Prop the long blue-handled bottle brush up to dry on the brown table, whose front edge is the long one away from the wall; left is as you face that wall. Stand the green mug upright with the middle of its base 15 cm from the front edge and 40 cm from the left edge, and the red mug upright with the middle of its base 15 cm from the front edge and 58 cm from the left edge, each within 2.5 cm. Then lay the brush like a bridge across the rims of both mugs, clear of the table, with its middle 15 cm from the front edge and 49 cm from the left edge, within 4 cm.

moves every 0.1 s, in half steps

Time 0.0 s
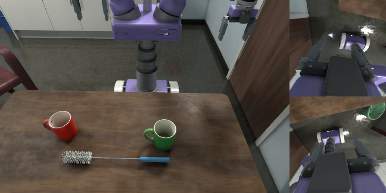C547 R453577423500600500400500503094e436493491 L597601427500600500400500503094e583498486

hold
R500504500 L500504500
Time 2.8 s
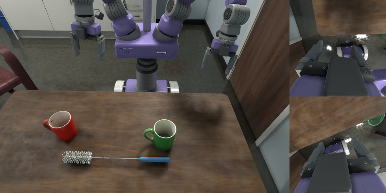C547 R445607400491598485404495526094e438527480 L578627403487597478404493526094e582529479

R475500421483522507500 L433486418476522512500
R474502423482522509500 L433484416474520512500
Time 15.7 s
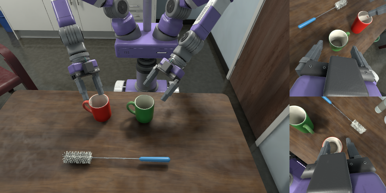C547 R455625362529575440434470431054e413552464 L511627373440565453438500579094e585551451

R526500441489488531463 L536472516
R526500441489488531500e550506454 L538474514
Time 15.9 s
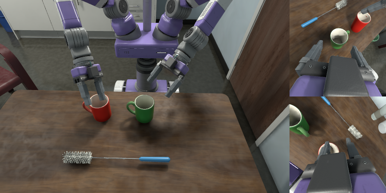C547 R458625356523575438442460429050e419552458 L515624375440565453438500579094e587549454

R526498441487488530500e548510457 L540476513
R524502443487488530500 L539478511
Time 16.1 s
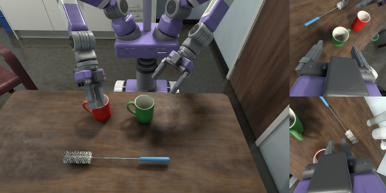C547 R461625349518575436451450429021e424554454 L520621376440565453438500579094e590548458

R524504441487488530500 L541478509
R524512443487488530500 L543482507
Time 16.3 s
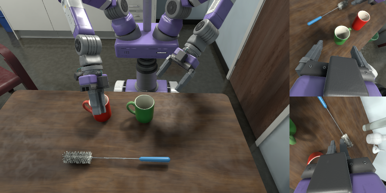C547 R463626343513573433460442429017e430555449 L524619377440565453438500579094e593547461

R523522447487488530500 L543482507
R520532451487488530500 L541480507
